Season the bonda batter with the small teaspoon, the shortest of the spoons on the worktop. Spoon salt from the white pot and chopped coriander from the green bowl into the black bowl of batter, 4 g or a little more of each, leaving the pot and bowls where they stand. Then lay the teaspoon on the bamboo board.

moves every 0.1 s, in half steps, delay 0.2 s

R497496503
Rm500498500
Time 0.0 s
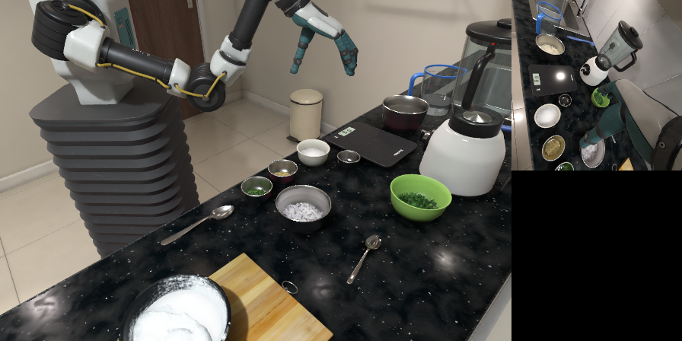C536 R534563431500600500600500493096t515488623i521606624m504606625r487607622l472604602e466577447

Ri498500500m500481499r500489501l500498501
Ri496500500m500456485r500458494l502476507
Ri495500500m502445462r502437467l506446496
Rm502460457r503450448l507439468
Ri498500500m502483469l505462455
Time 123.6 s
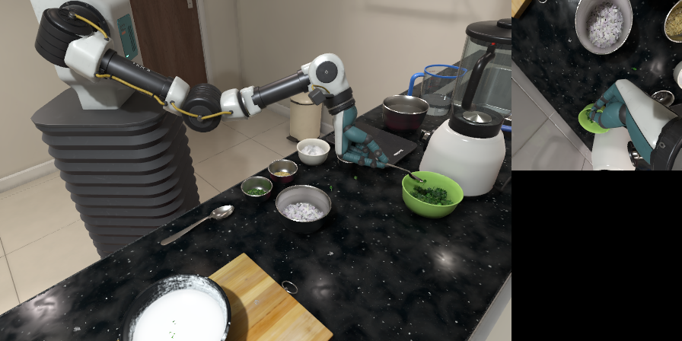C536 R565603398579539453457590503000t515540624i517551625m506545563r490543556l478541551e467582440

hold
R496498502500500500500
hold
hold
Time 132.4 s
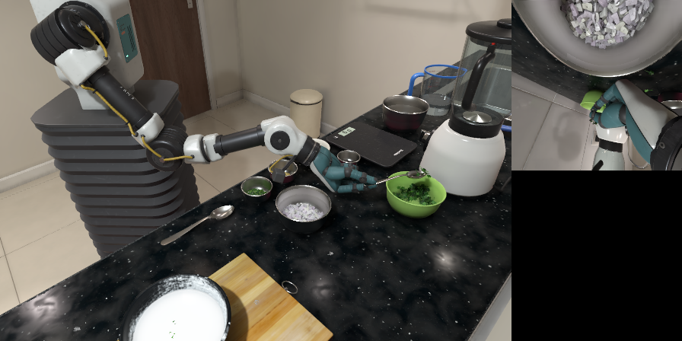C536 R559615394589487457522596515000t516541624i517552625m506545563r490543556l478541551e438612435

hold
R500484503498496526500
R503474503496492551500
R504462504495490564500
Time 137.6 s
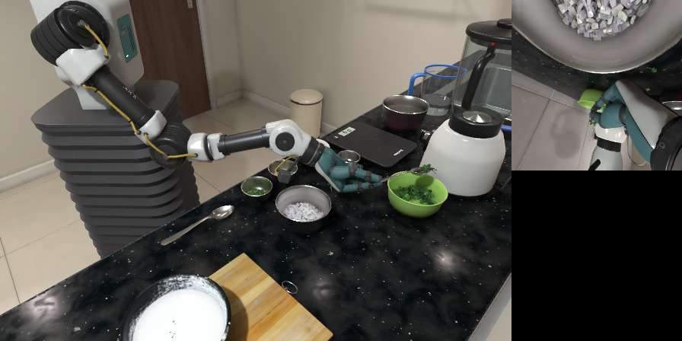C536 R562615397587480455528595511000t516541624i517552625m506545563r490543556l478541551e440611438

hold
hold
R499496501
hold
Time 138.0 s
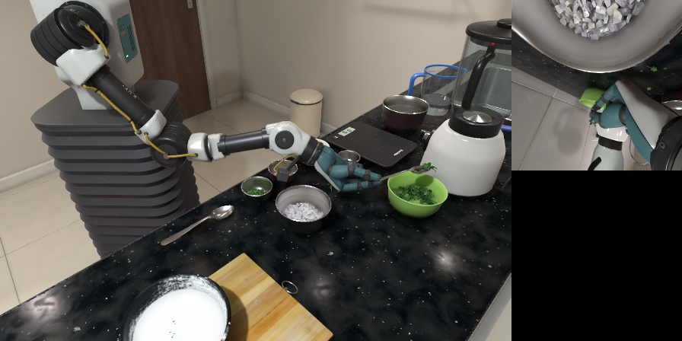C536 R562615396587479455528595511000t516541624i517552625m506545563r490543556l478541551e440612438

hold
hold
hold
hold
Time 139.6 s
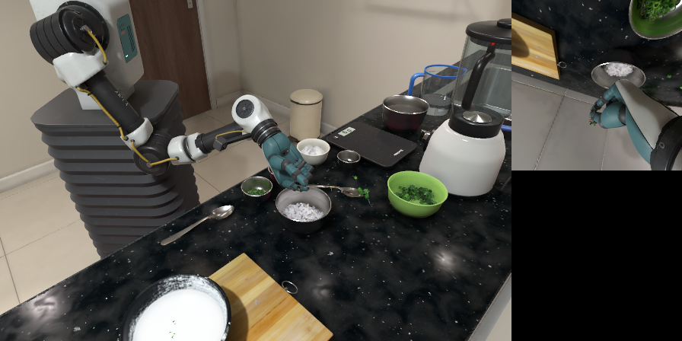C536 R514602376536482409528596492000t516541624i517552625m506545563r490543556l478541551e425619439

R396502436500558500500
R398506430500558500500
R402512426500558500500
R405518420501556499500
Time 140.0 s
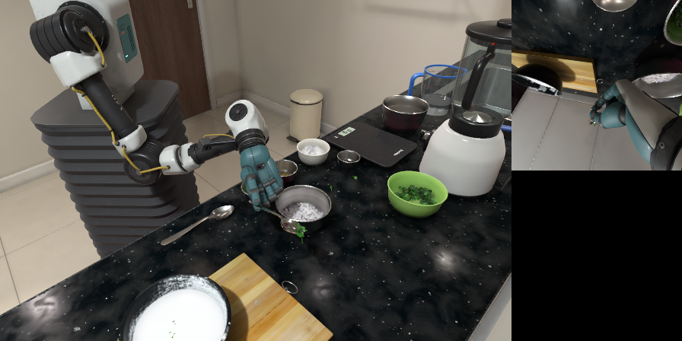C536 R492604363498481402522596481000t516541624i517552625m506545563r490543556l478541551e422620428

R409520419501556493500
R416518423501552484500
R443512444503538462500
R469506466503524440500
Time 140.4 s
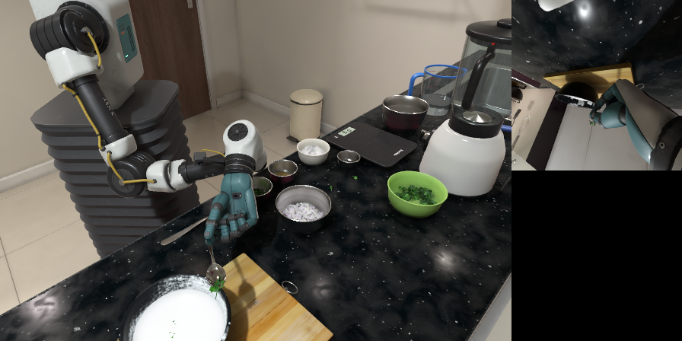C536 R473608346461483409519595474000t516541624i517552625m506545563r490543556l478541551e419616410

R494500486501512425500
R506498497500504421500
R509496503498500417500
R509494503497498418500
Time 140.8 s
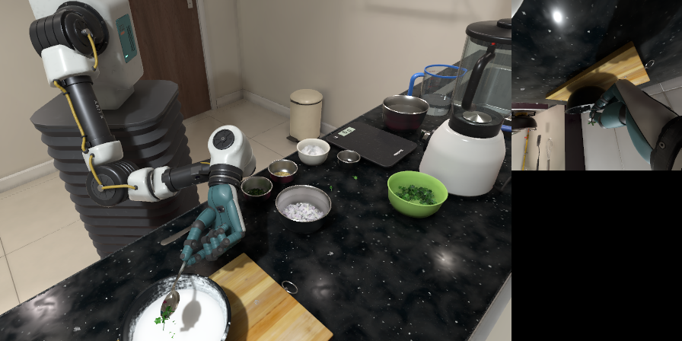C536 R469610342449507414557577472000t516541624i517552625m506545563r490543556l478541551e411614401

R506492503498498419500
R504492501498500419500
R501490501500500418500
R500488503497500418500
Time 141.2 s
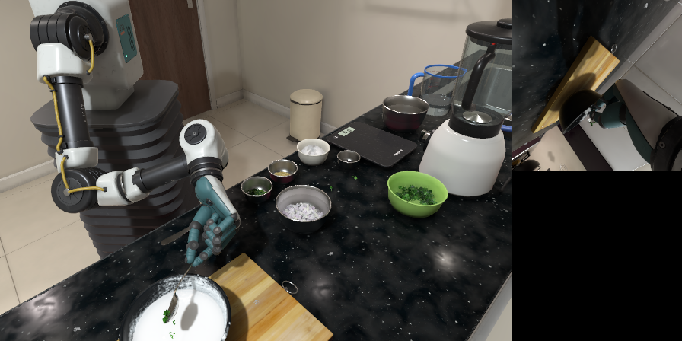C536 R471611342461532414590535472000t516541624i517552625m506545563r490543556l478541551e395609391

R500488503497500421500
R502492504499500428500
R503494503500498453500
hold
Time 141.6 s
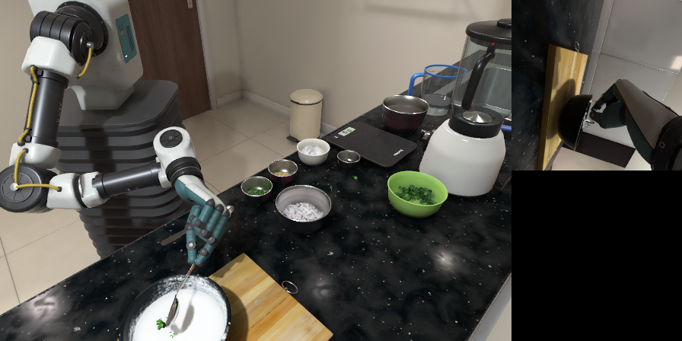C536 R472610342483547413595483472000t516541624i517552625m506545563r490543556l478541551e379597379

hold
hold
hold
R500498503
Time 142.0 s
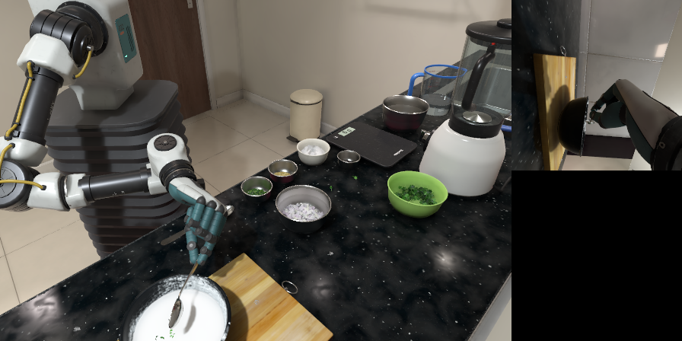C536 R472609342488548413593475473000t516541624i517552625m506545563r490543556l478541551e377595377

hold
hold
hold
R496490502499500472500
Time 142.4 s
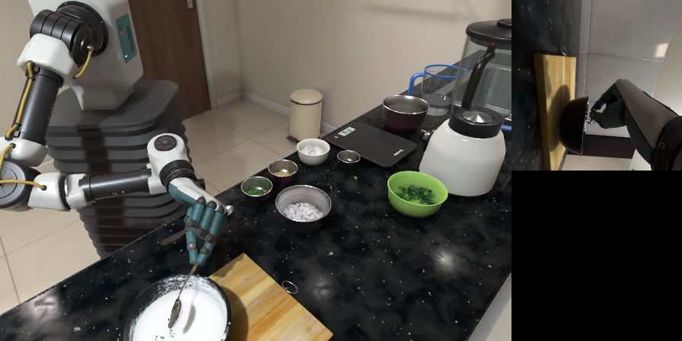C536 R472610342487548413593475473000t516541624i517552625m506545563r490543556l478541551e377595378

R493484502498498443500
R489480503497496429500
R489482503499498431500
R494486503500498450500
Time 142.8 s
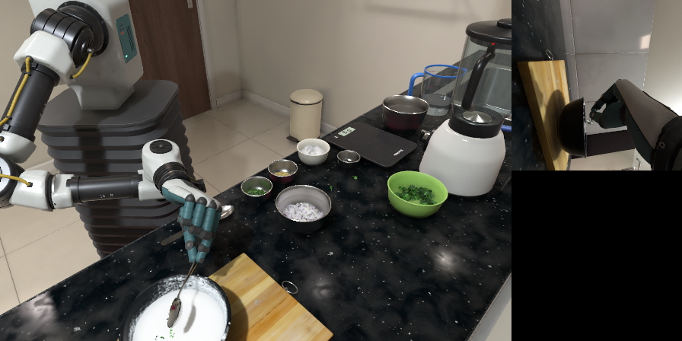C536 R471607342507548413578443475000t516541624i517552625m506545563r490543556l478541551e372585372

R500492503501500479500
R506498503501502520500
R510506501502504554500
R511508502501502572500
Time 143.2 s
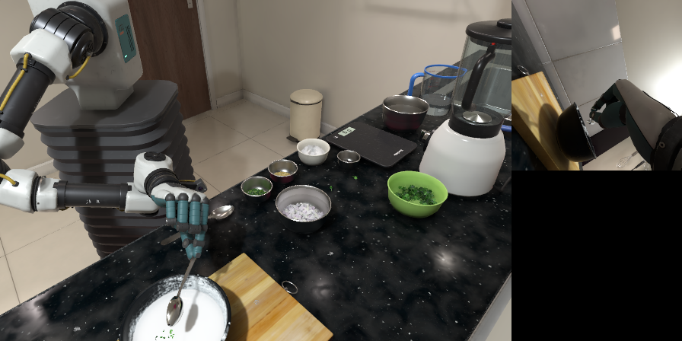C536 R471606342512548413572435474000t516541624i517552625m506545563r490543556l478541551e371583371

R511508502501502575500
R509506503501502575500
R506504503502502578500
R504502504500500579500
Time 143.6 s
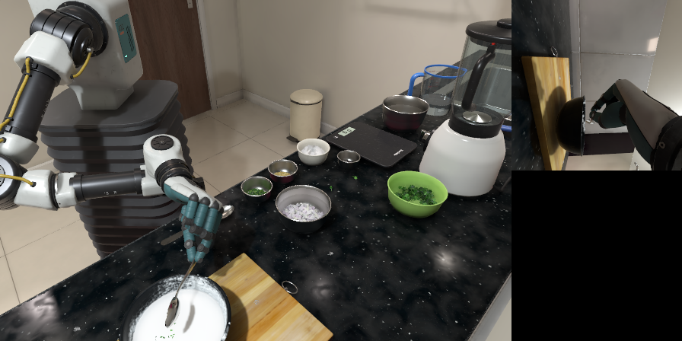C536 R472608341485548414593478472000t516541624i517552625m506545563r490543556l478541551e378594376

R502502504500500582500
R500504503502498586500
R497502503503498590500
R493500502502500595500
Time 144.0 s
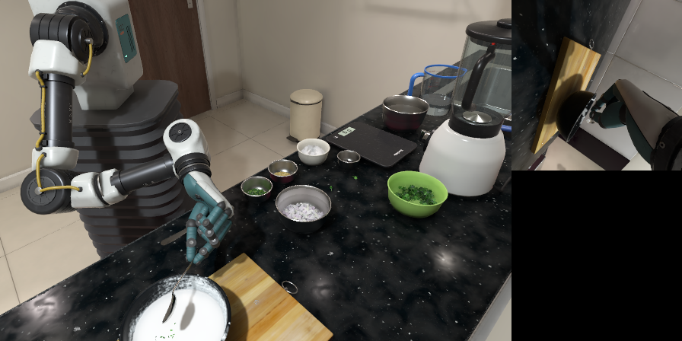C536 R471609342461533414590532471000t516541624i517552625m506545563r490543556l478541551e395609389

R489498503501500596500
R487498505501500596500
R501494517499492592500
R529488543496474581500
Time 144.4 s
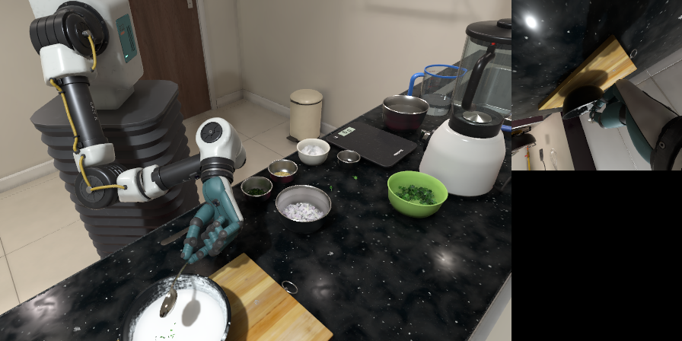C536 R469608342448503414551581472000t516541624i517552625m506545563r490543556l478541551e413613401

R561482573495456561500
R591476596494440533500
R613476605496430513500
R623480603497426503500
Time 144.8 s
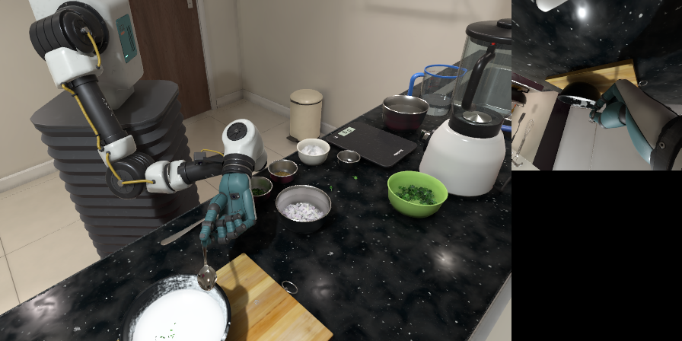C536 R481605354477482404519596478000t516541624i517552625m506545563r490543556l478541551e422618418

R630486593500426500500
R636492585500426500500
R639496580503426506500
R639498577505424518500
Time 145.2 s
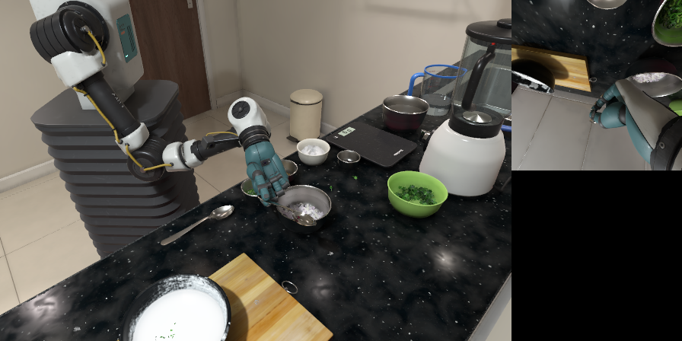C536 R509602373526482405526596489000t516541624i517552625m506545563r490543556l478541551e426619437

R631494570507426537500
R618494561509434558500
R605492551510442572500
R594492543509448576500
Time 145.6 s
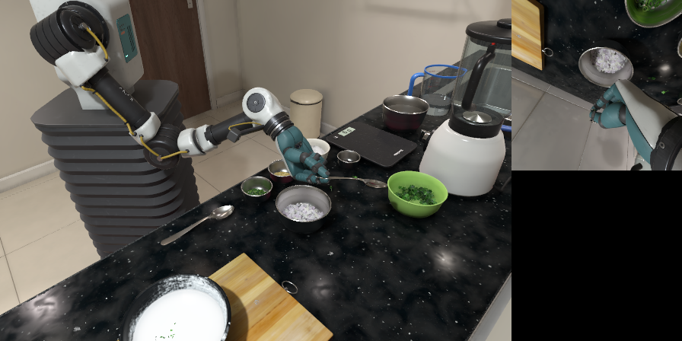C536 R537603388569498428505600502000t516541624i517552626m506545563r490543556l478541551e438612443

R581492537507454572500
R566492531505462562500
R552490526503470549500
R529492516503482530500
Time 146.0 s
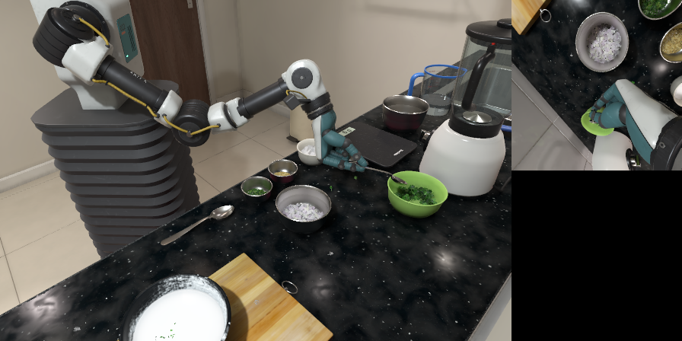C536 R555604397580539454456590500000t516541624i517552625m506545563r490543556l478541551e460592440

R510494507502492513500
hold
hold
hold
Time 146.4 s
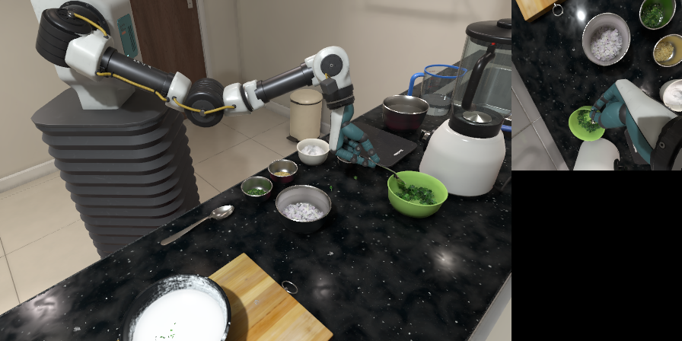C536 R559604399577550461444583497000t516541624i517552625m506545563r490543556l478541551e466583440

R507512504498500511500
R513528507495500520500
R514532508497500521500
R510530507498500514500
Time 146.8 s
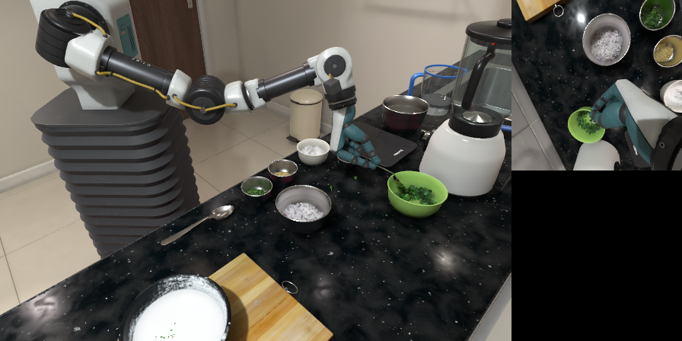C536 R560607399573555460438579495000t516541624i517552625m506545563r490543556l478541551e468578440

R507526504499500499500
R504528504502500483500
R507528501505500474500
R513524498505500472500
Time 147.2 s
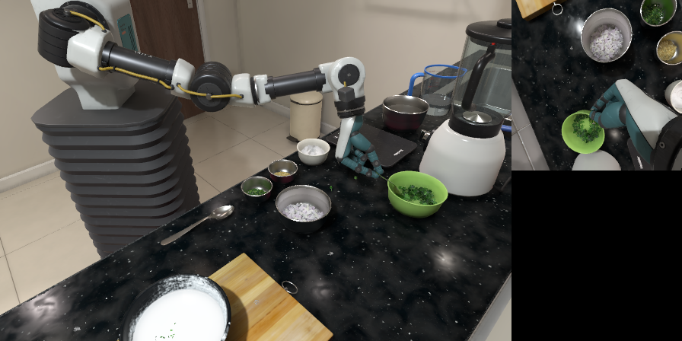C536 R563614400573556460437578495000t516541624i517552625m506545563r490543556l478541551e469577440

R518520498505500474500
R520518496505500477500
R518508495502500480500
R514504497502500483500
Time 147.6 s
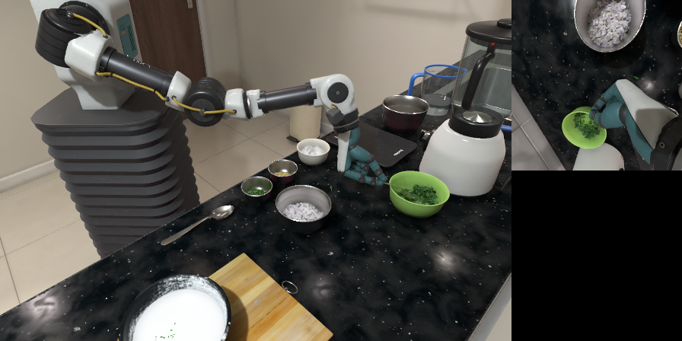C536 R567618399581543461452588498000t516541624i517552625m506545563r490543556l478541551e466584439

R508500500502500483500
R501502501501500482500
R496504504501498479500
R493502505500498476500
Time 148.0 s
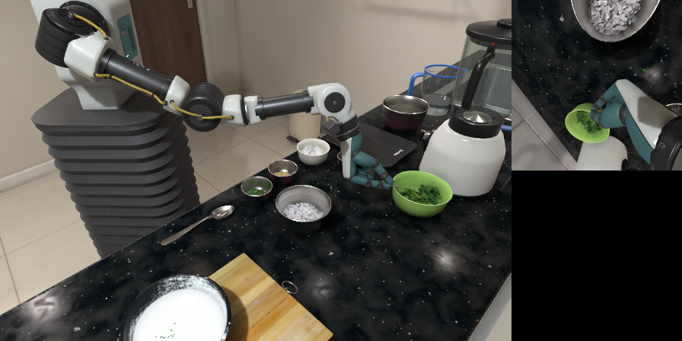C536 R569620399586534462463593500000t516541624i517552625m506545563r490543556l478541551e463588439

R490504505500500473500
R489506503499500472500
R487508505499500472500
R486508503499500472500
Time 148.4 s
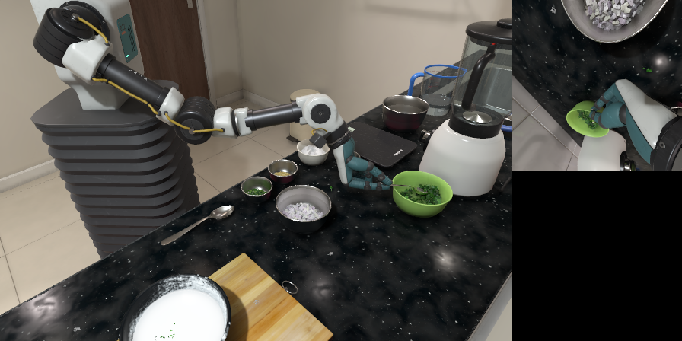C536 R568621399591518462480598500000t516541624i517552625m506545563r490543556l478541551e456597439

R486510503499500472500
R486510503500498473500
R490504502502498477500
R496498502504498481500
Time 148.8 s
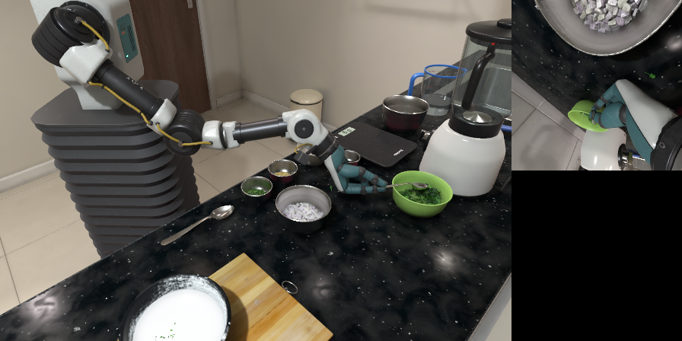C536 R566622399593501462499600500000t516541624i517552625m506545563r490543556l478541551e448605440

R504488498512500490500
R508482494521498495500
R501476493521498486500
R486482492513500477500
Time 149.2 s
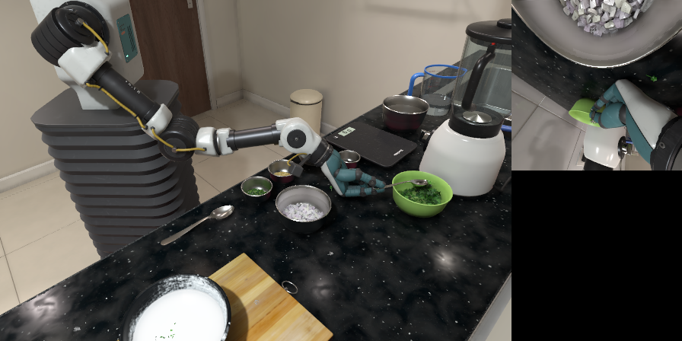C536 R567621399593496463508599508000t516541624i517552625m506545563r490543556l478541551e446607438

R477476495503510473500
R479466497496518475500
R487474505497514483500
hold
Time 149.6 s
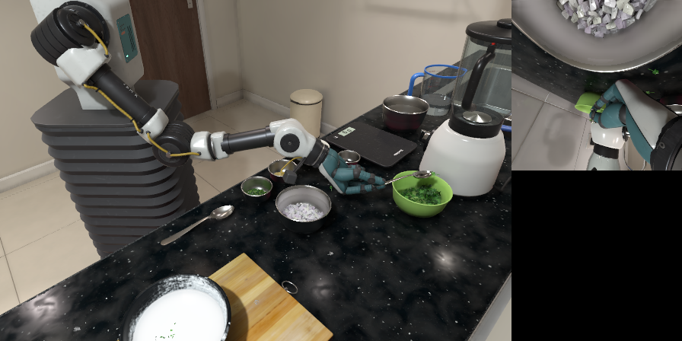C536 R564616397589483457525596512000t516541624i517552625m506545563r490543556l478541551e441610438

R499494501499502499500
hold
hold
hold
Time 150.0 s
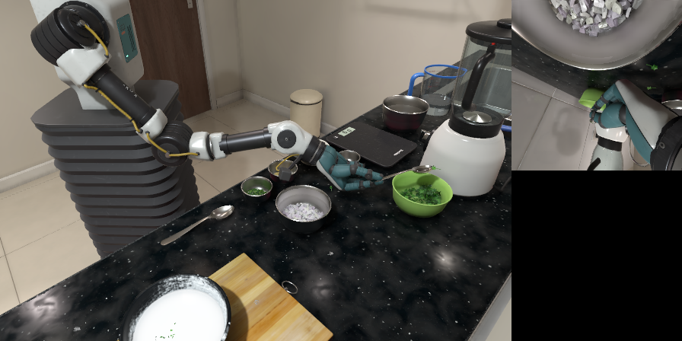C536 R563615397587480455528596510000t516541624i517552625m506545563r490543556l478541551e441611438

hold
hold
hold
hold
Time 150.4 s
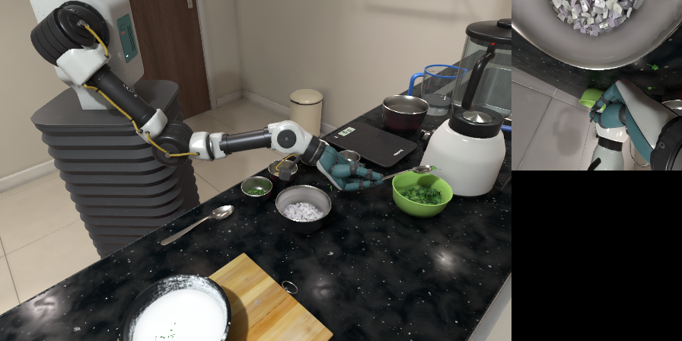C536 R563615397587480455528596510000t516541624i517552625m506545563r490543556l478541551e441611438

R501492499498498514500
R504486498495498528500i504480490
R507480498494496536500
R507484498494496538500
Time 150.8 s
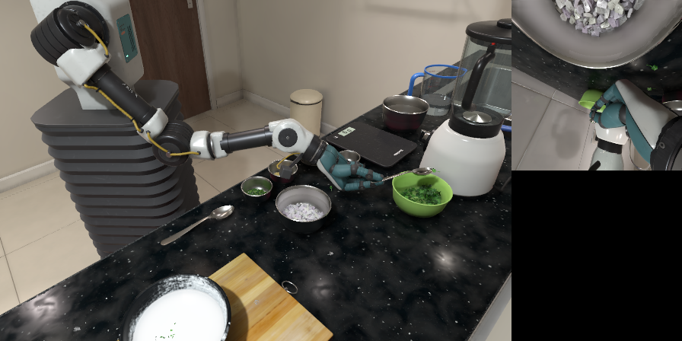C536 R564614396589490456516598509000t515541624i517552625m506545563r490543556l478541551e443609438

R507484498494498538500
R507484498494498538500
R507484498496498540500
R508482497496496540500
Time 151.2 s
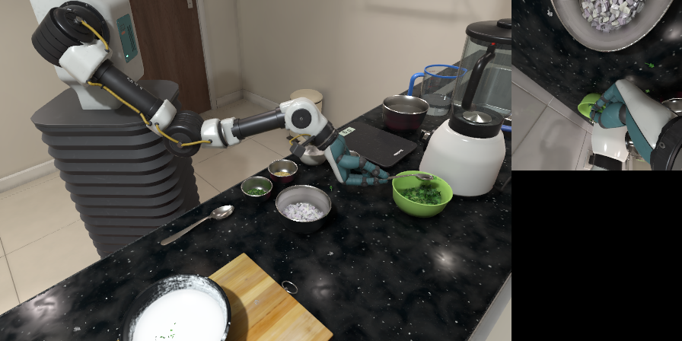C536 R565613396590509458492600505000t515541624i517552625m506545563r490543556l478541551e452601438

R508482497496496537500
R508484497496498537500
R510484498494498538500
R508486500494498536500
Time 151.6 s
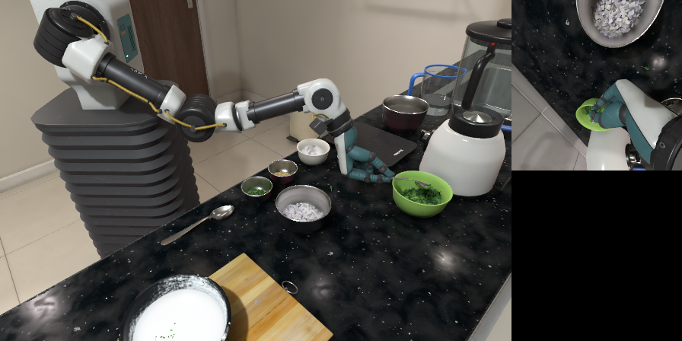C536 R567611395586532459466594501000t515541624i517552625m506545563r490543556l478541551e462589437

R504498501495498526500
R500512500498498514500
R499524501500500506500
R496526502500500503500
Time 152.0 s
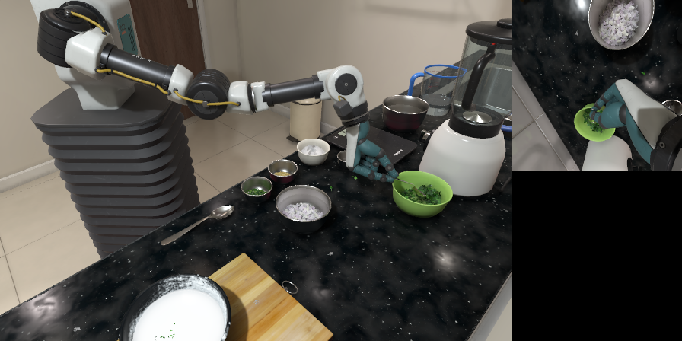C536 R569613394579546459448586498000t515541624i517552625m506545563r490543556l478541551e470576437

R494516500495498509500
R490504499492496514500
R483494495495498517500
R473494491502504515500
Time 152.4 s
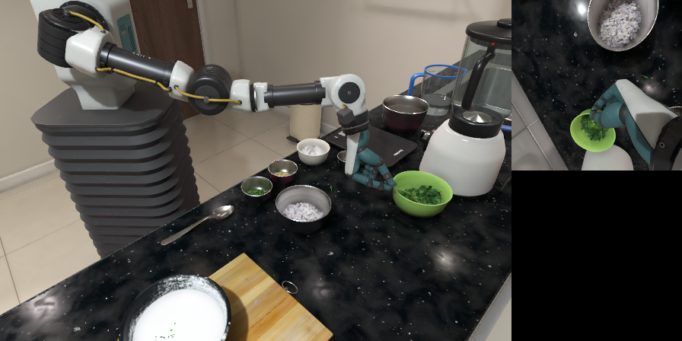C536 R568616394577550459444583495000t515541624i517552625m506545563r490543556l478541551e471572437

R470494488505506510500
R468496487505504507500
R468496487503502506500
R470494488501502501500
